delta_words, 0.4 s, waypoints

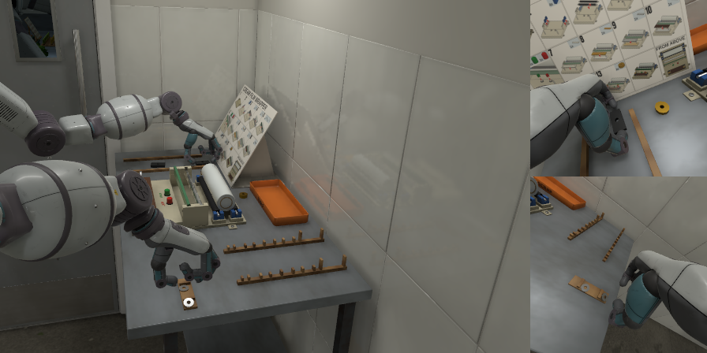R -134 605 828, 0 100 -1, 95 0 30, 19, tips 24 31 133, 25 86 135, 9 54 93. L -202 664 1683, 7 98 -21, -94 -1 -33, 37, tips 22 -18 142, 23 -97 144, 9 -54 93. Base. Camera 1476, 2 39 92, 100 -5 0

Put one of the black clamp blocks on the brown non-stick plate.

R right 0 open 1t500500500i500500500m500500500 L right 1 down 13 close 10t502493491i502507491m500500500 B500500500
